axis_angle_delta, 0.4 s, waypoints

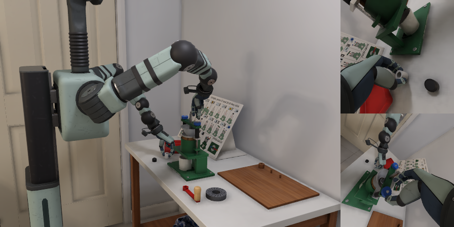R 513 -40 270, -1 1 -100, 24 97 0, 41, tips 13 12 104, 20 66 105, 5 67 105, -8 34 55. L 471 181 26, 0 1 -100, -83 56 1, 16, tips 12 -24 104, 20 -53 105, 5 -53 105, -8 -36 46. Base. Camera -131 -1227 609, 39 89 -24, 92 -40 0

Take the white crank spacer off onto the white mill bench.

right position: -0.1 -0.2 -0.1; gripper: 4.2; thumb: 0.0 -0.1 0.0; index: 0.0 0.0 0.0; ring: 0.0 0.0 0.0
left position: 0.0 -0.2 0.1; gripper: 0.2; thumb: 0.1 -1.8 -0.6; index: -0.2 0.9 -0.3; middle: 0.0 0.9 -0.4; ring: 0.0 0.1 0.1
base: 0.0 0.0 0.0
